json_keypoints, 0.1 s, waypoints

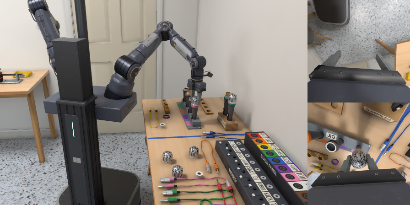R 138 -582 149, 1 0 -100, -70 -71 0, 45. L 337 427 287, 0 0 -100, 0 100 0, 110. Base. Camera -1307 -731 734, 89 24 -38, 27 -96 0
{"right": {"points": [137.0, -581.8, 269.0, 160.5, -558.7, 149.1, 114.9, -605.1, 148.9]}, "left": {"points": [337.7, 427.3, 407.4, 337.5, 492.2, 287.3, 337.5, 362.2, 287.4]}, "base": [0.0, 0.0, 0.000]}

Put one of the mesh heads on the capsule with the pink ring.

{"right": {"points": [138.2, -580.8, 266.7, 164.5, -583.5, 146.7, 111.7, -578.7, 146.7]}, "left": {"points": [337.2, 427.6, 407.4, 337.1, 492.5, 287.3, 337.1, 362.5, 287.5]}, "base": [0.1, 0.2, 0.001]}
